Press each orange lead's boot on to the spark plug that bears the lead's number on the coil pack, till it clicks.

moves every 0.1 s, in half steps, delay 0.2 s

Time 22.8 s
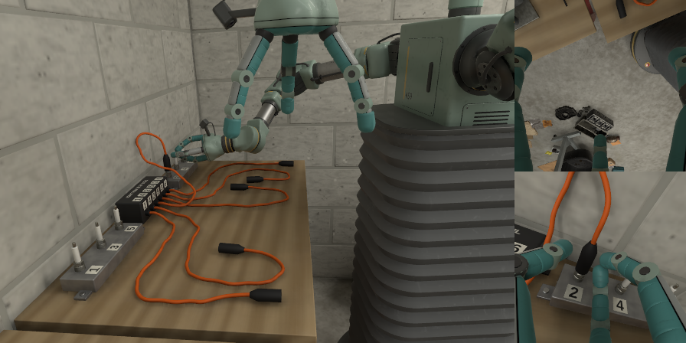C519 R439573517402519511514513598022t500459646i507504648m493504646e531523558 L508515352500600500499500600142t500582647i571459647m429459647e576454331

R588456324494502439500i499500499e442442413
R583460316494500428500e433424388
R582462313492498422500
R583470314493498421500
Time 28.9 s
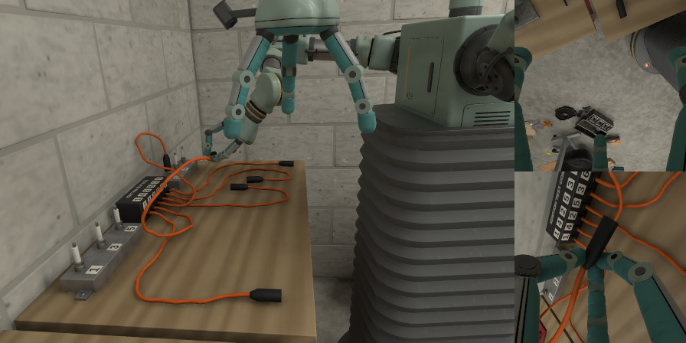C519 R467564476428569509563570466007t500476644i505499646m497496645e520502539 L508516352500600500499500600142t500582647i571459647m429459647e576454331

R459486644390566572500
R457486649387556573500e588602617
R447486662393544569500e595578611
R436486673405532563500e588552593
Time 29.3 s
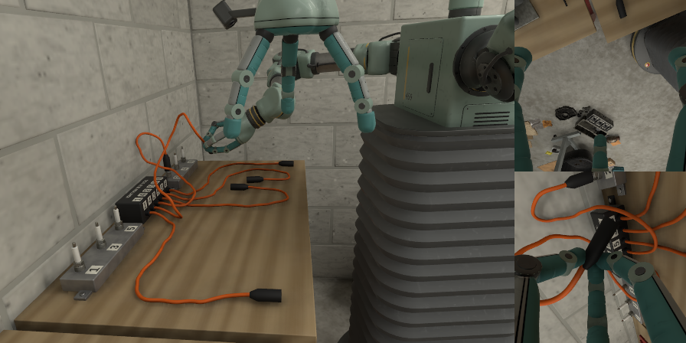C519 R459562496411544510515550415007t500476644i505499646m497496645e531518558 L508515352500600500499500600142t500582647i571459647m429459647e576454331

R410490670430520546500
R389496654457510529500
R370504613478504515500
R366514572e463498460
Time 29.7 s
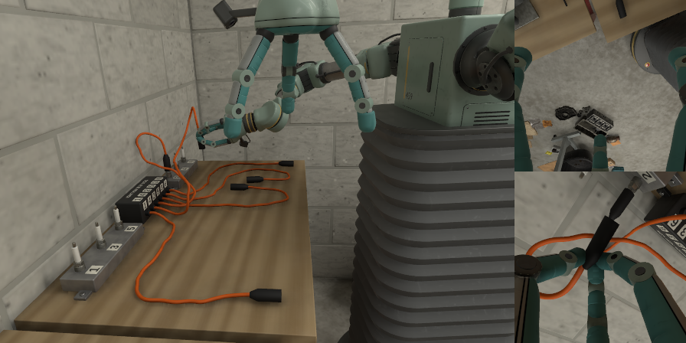C519 R448560522403520511489504401007t500476644i505499646m497496645e543524571 L508515352500600500499500600142t500582647i571459647m429459647e576454331

R391522535
R426526514
R462520503
hold
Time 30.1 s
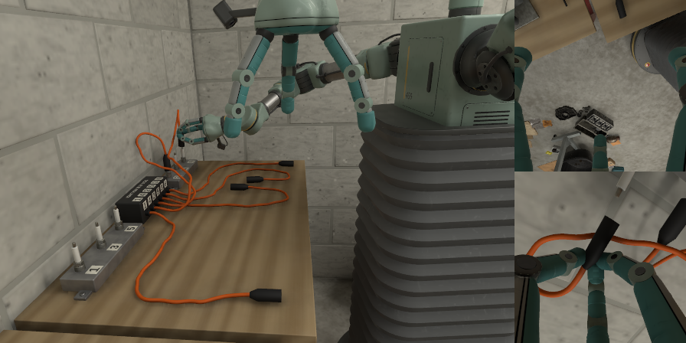C519 R429563534402517511488498401007t500476644i505499646m497496645e538525566 L508515352500600500499500600142t500582647i571459647m429459647e576454331

hold
hold
hold
hold
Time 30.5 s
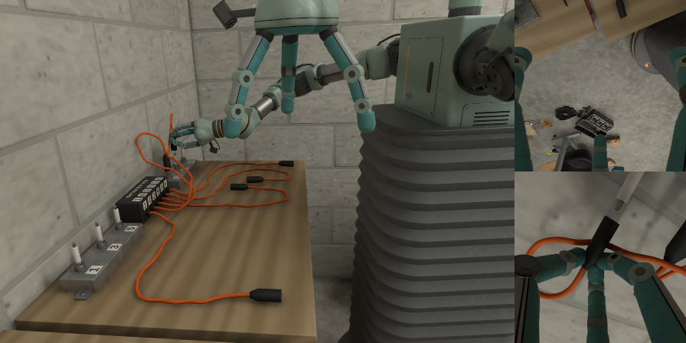C519 R426565534402517511488498401007t500476644i505499646m497496645e537526564 L508515352500600500499500600142t500582647i571459647m429459647e576454331

hold
hold
R502496496
hold
hold
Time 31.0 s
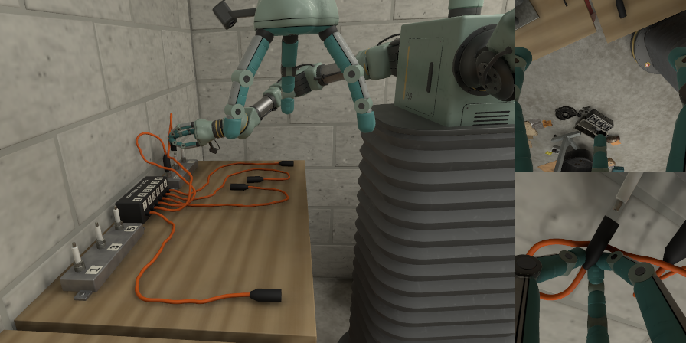C519 R426565534402517511488498401007t500476644i505499646m497496645e537526564 L508515352500600500499500600142t500582647i571459647m429459647e576454331

hold
hold
R503500503503500499500
R502502505504500495500
R502508505
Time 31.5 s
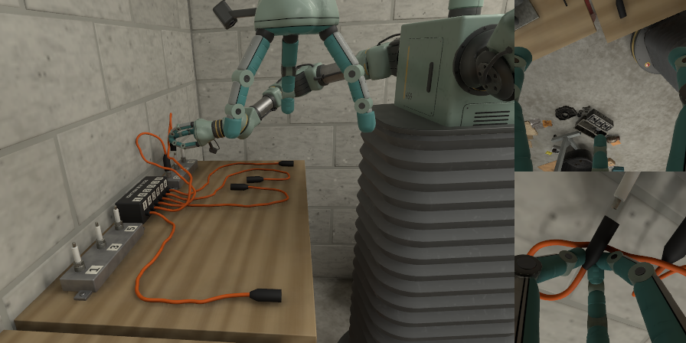C519 R425565533402517511488498401007t500476644i505499646m497496645e537526564 L508515352500600500499500600142t500582647i571459647m429459647e576454331

R500512504
R501520503
R502524501
R504528502
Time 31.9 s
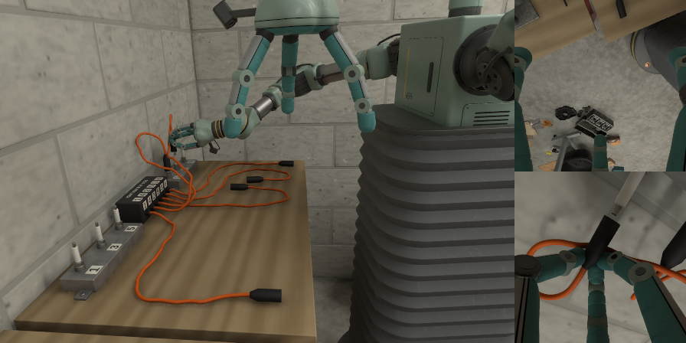C519 R425567534402519511488500401007t500475644i505499646m497497645e536526563 L508515352500600500499500600142t500582647i571459647m429459647e576454331

R504530502
R504532502t500531482
R504542500501500498500
R504550500i459478453m540481455
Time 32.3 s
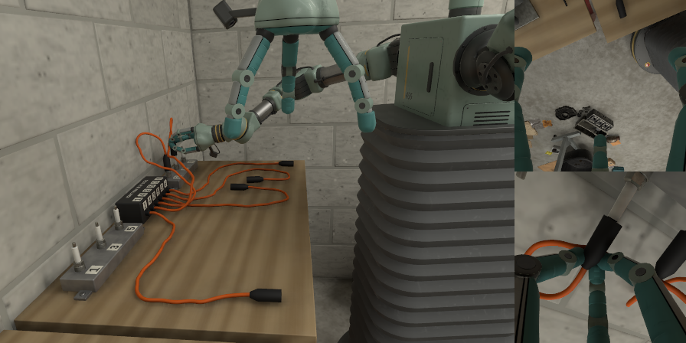C519 R425570534402518512488500401007t500475644i505501647m496498646e536529562 L508515352500600500499500600142t500582647i571459647m429459647e576454331

R505542498e495520482
R507550499
R510548498
R509552500
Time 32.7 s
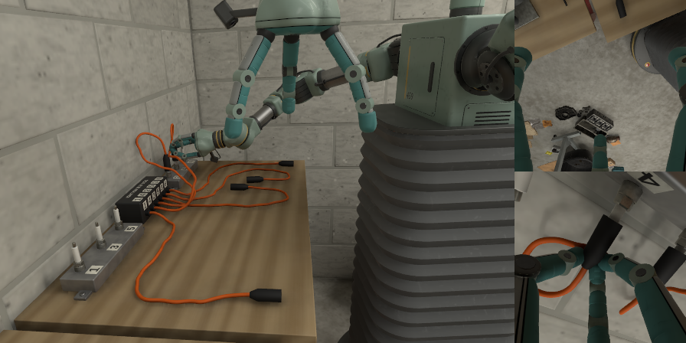C519 R426574534402517512488502401007t500474645i504502647m496498646e536532560 L508515352500600500499500600142t500582647i571459647m429459647e576454331

R509556500m541481454
R507554499
R505542498
hold
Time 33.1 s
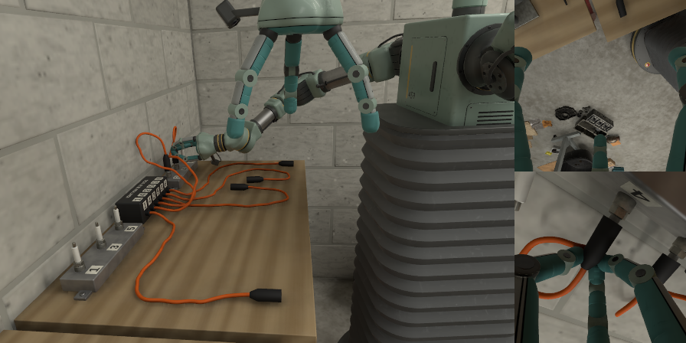C519 R426577534402515513488503401008t500474645i503502646m495498646e536534559 L509515352500600500499500600142t500582647i571459647m429459647e575454331

hold
R503528499
R501514498
R500500500
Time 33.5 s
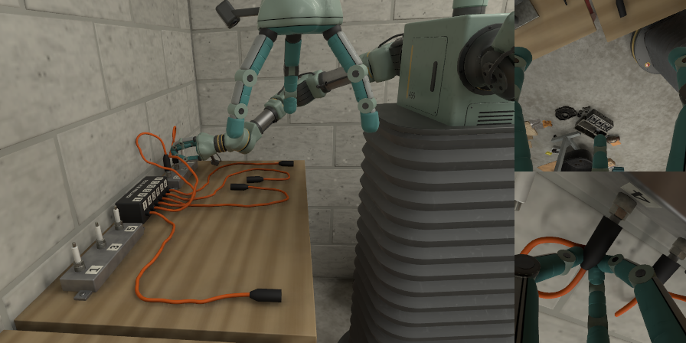C519 R426577534402515513488503401008t500474645i503502646m495498646e536534559 L509515352500600500499500600142t500582647i571459647m429459647e575454331

R498490499
R498488499
R498488499
hold
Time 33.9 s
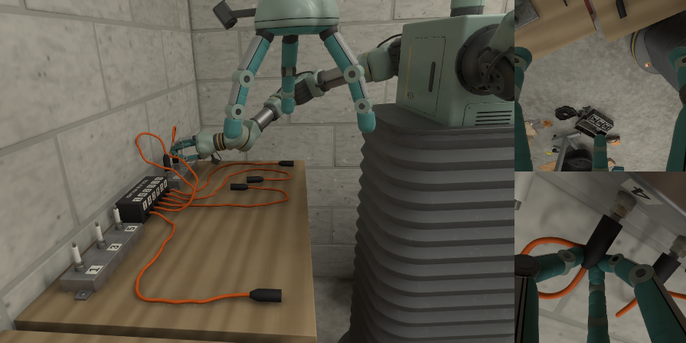C519 R426576534402518512488502401007t500474645i504502647m496498646e536532560 L508516352500600500499500600142t500582647i571459647m429459647e575454331

hold
hold
hold
Rt500514493i471484473m529488474
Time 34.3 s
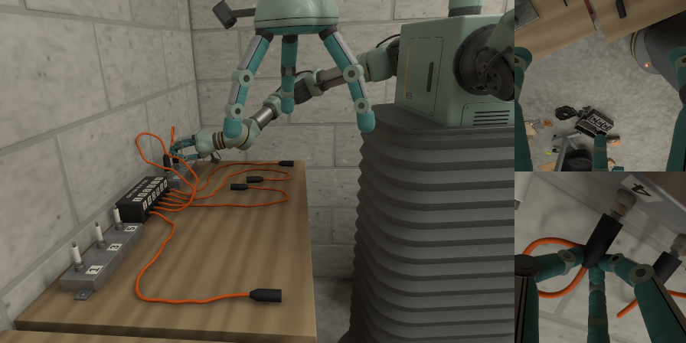C519 R426576534403519512488501401007t500474645i504502647m496497646e536532561 L508515352500600500499500600142t500582647i571459647m429459647e576454331

Rt500482500i503502500m497507501
Rt500476500
Rt500475499m497507501
Rt500494501
Rt500506502
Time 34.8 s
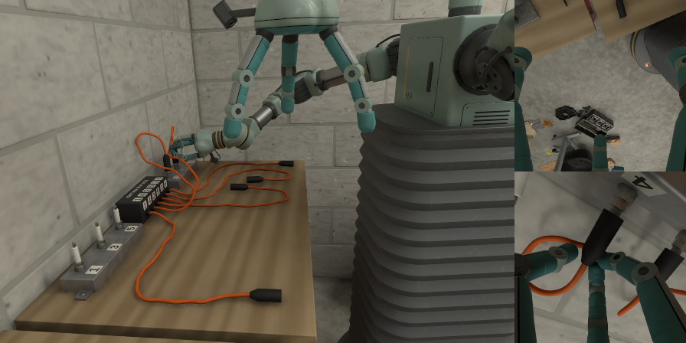C519 R425575534402519512488501401024t500455645i507503647m494502646e536531561 L508515352500600500499500600142t500582647i571459647m429459647e576454331

Rt500510502
Rt500506501
Ri500501500
hold
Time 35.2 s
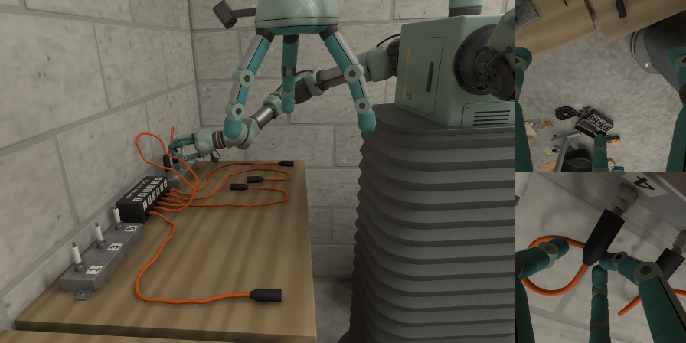C519 R425575534402519512488501401023t500458646i507503647m492504647e536531561 L508515352500600500499500600142t500582647i571459647m429459647e576454331

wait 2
R521494496
R546490494e516492524
R591482492500500496500e537486551
R630472493499500488500e557470575
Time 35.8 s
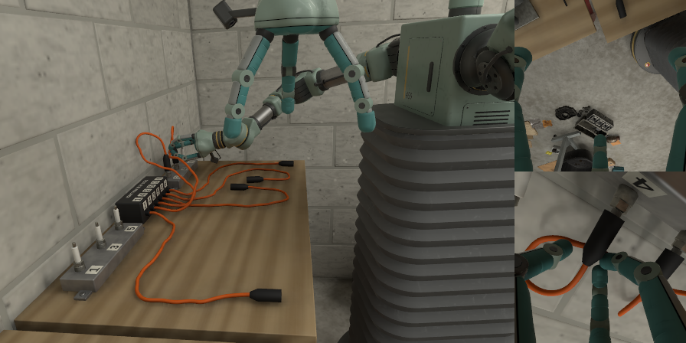C519 R426575534402519512488501401022t500459647i507504647m492504647e537531562 L508515352500600500499500600142t500582647i571459647m429459647e576454331

R661460507493500466500e576436596
R674450521490500443500e584398602
R667452532487500425500e577374588
R651458533487500416500e568372569
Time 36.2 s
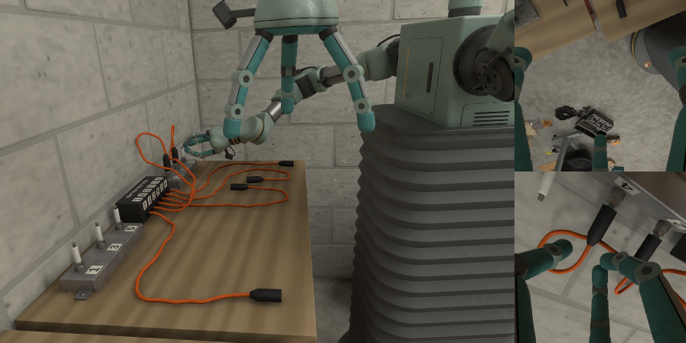C519 R445571533404527511488500401023t500459647i508504647m493504647e547523575 L508515352500600500499500600142t500582647i571459647m429459647e576454331

R638466534485500410500
R630474533485502410500
R629480534484502408500
R632488533484502406500
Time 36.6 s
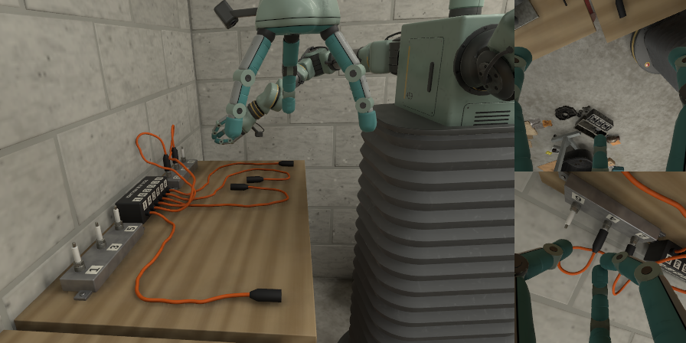C519 R468566539424565509487499401023t500459647i508504647m493504647e558505585 L508515352500600500499500600142t500582647i571459647m429459647e576454331

R637496536482502401500
R643506536482504396500
R645530537483504399500
R645558537485504404500
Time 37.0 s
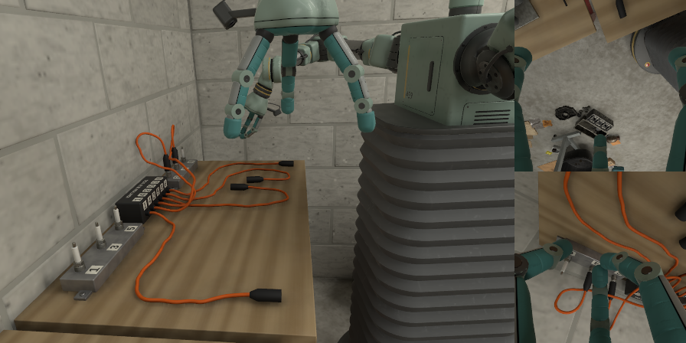C519 R488566545463593504484498401023t500459647i508504647m493504647e563497587 L508515352500600500499500600142t500582647i571459647m429459647e576454331

R625590533489504425500
R595612526493504451500e490538498
R563608516496502474500e490542498
R535588509e485532494
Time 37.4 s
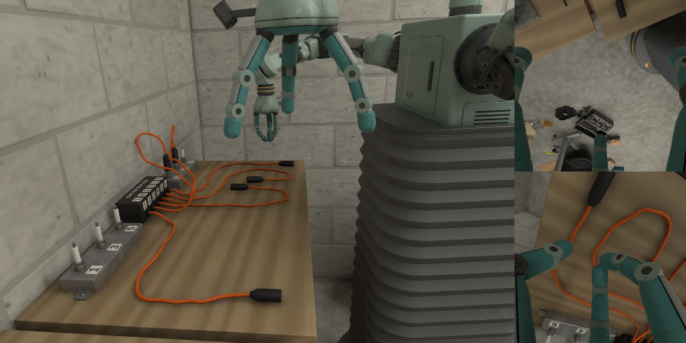C519 R510576550509600497482499402023t500459647i508504647m493504647e562499588 L508515352500600500499500600142t500582647i571459647m429459647e576454331

R516556503e489522495
hold
hold
hold
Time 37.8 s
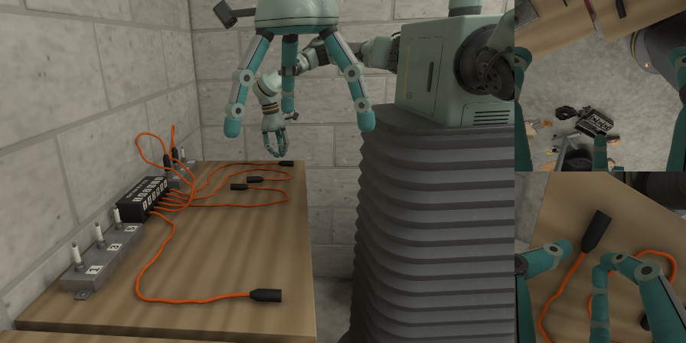C519 R516590551517598496481499402023t500459647i508504647m493504647e561503587 L508515352500600500499500600142t500582647i571459647m429459647e576454331

hold
R503514499t500501500i498499500m501500500
R503530499502502501500t500505500i496498500m504498500
R503540499
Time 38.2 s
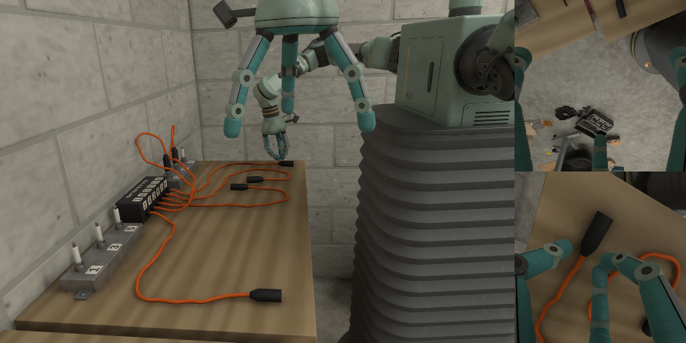C519 R516591551517598496481499402023t500459647i507504647m493504647e561503587 L508515352500600500499500600142t500582647i571459647m429459647e576454331

R503538499t500505500
R502528501t500505500
R503516499500500500500t500505500
Rt500505500
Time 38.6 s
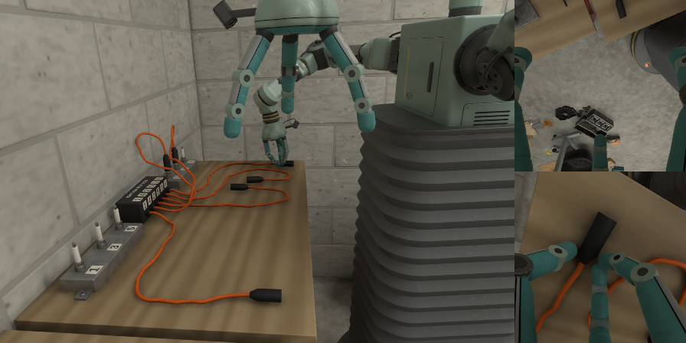C519 R516597551517599497480500402016t500466647i507503648m494503648e560506586 L508515352500600500499500600142t500582647i571459647m429459647e576454331

Rt500505500
Rt500504499i491496495m508496496
Rt500510496i483491489m516492489
Rt500514494i478489484m521489485
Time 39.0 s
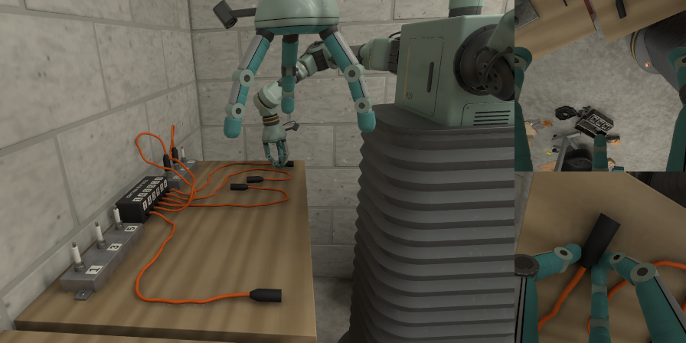C519 R516598551517599497480500402013t500470647i506503648m494502647e559506586 L508515352500600500499500600142t500582647i571459647m429459647e576454331

R500498500t500507497i485493490m514495491
Rt500508497i483492489m515495491
Rt500508497i482491488m516495490
Rt500509497m517494490
hold
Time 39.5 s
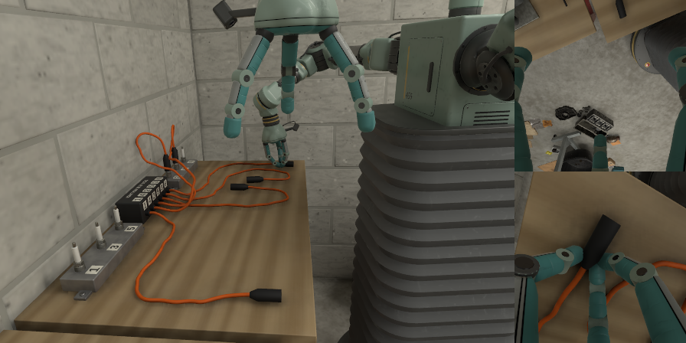C519 R516598551517598497480500402010t500472645i505501647m495498646e559506586 L508515352500600500499500600142t500582647i571459647m429459647e576454331

Rm517495490
hold
R503494499t500512496i478490485m520493487
R503476499t500520491i469485474m529488476
R500452500t500523489i466483470m532486472
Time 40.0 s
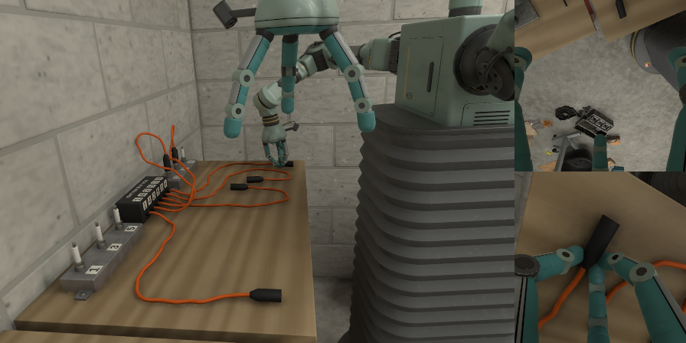C519 R516598551517598497480500402009t500473645i506501647m495498646e559506586 L508515352500600500499500600142t500582647i571459647m429459647e576454331

R491406500501500503500
R474368500500500509500m532487472
R442348499504498535500
R407352499509496560500t500523488i465483467m534486469
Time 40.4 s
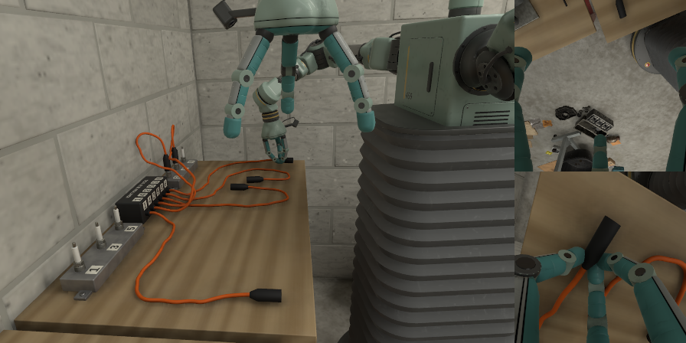C519 R515590551516599497480500402008t500475645i505500646m496497645e561502587 L508515352500600500499500600142t500582647i571459647m429459647e576454331

R384386500513496586500t500521490i467484470m533487472e538476517
R369418500513496600500t500525487i464482464m536486466
R367446499515496605500t500529484i460480456m540483458
R370462498513494604500t500531482i459479453m541483455e519544512
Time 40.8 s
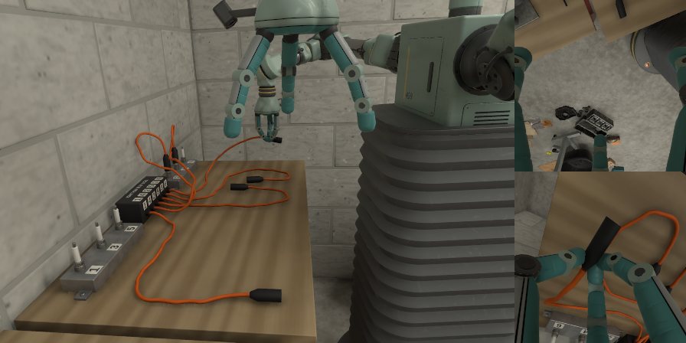C519 R501570552486599501482499402008t500475644i505499646m496496645e567497590 L508515352500600500499500600142t500582647i571459647m429459647e576454331

R375472496515494600500e508568508 Le495500502
R380476496514494598500e497586501 Le495500502
R382480496514496593500e488600493
R383482497513498591500e478612481
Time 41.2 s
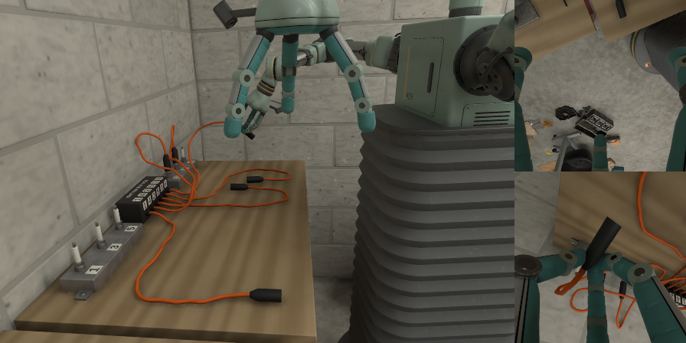C519 R479563552438578507485498401007t500476644i504499646m496496645e569505591 L508515352500600500499500600142t500582647i571459647m429459647e576454331

R379486497514498589500e467620470
R358492501513498580500e444624449
R338500506510498568500e421612431
R332512510507498544500e405588417
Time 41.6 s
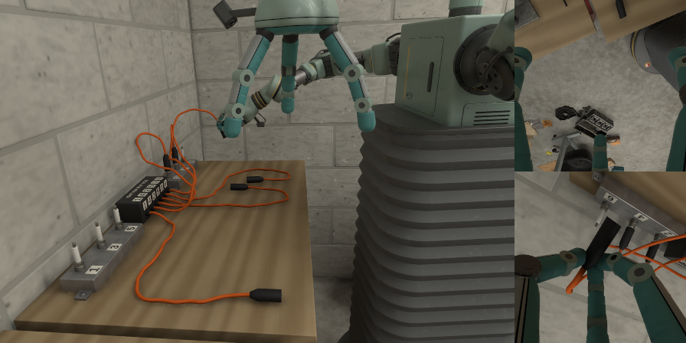C519 R460559552410541511487498401007t500476644i504499646m496496645e565521588 L508515352500600500499500600142t500582647i571459647m429459647e576454331

R347524512e404562415
R387534509502500510500e423542427
R430536506
R466528503
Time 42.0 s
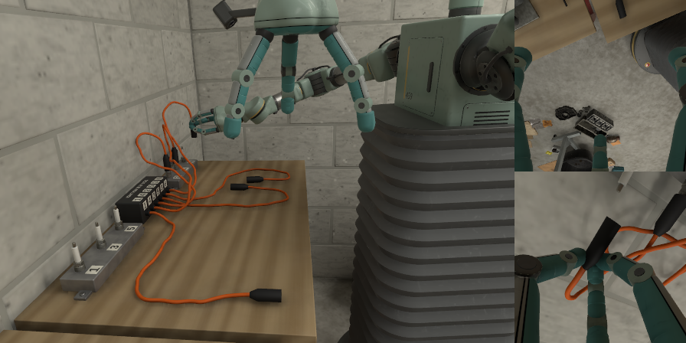C519 R435560553402518511489499401007t500476644i504499646m496496645e552532577 L508515352500600500499500600142t500582647i571459647m429459647e576454331

Rt500528484i461481458m538484460
Rt500522489i465483468m534487470
Rt500521490i467484470m532488472
hold
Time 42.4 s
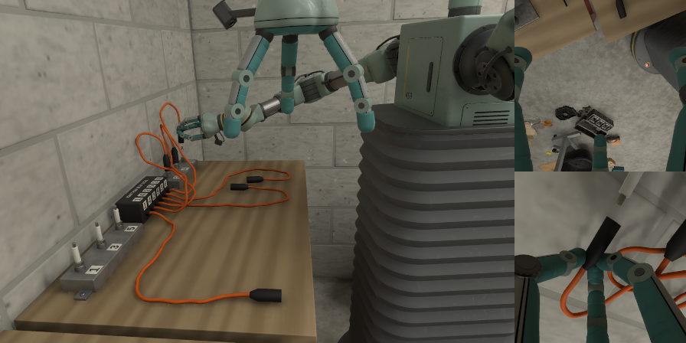C519 R428564554402517511488499401007t500476644i504499646m496496645e549534573 L508515352500600500499500600142t500582647i571459647m429459647e576454331

hold
R502502501506498496500
R501506503510498493500
R501512503511498494500
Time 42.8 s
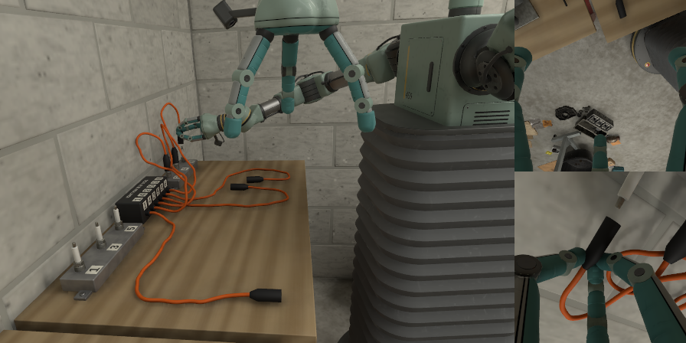C519 R428564554402517511488499401007t500475644i505499647m496496645e549534573 L508515352500600500499500600142t500582647i571459647m429459647e576454331

R502516501
R503522499503500497500
R503524499
R503528499
